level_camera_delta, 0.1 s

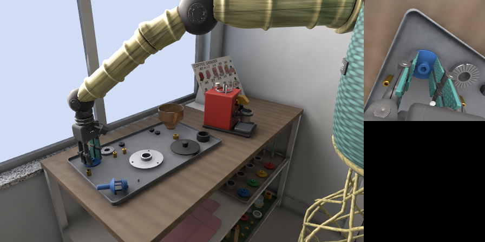R -342 517 788, 0 100 1, 49 -1 87, 33. Base. Camera 1327, 0 42 91, 100 -1 0

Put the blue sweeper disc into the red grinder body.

R500499500500500500476 B500500500
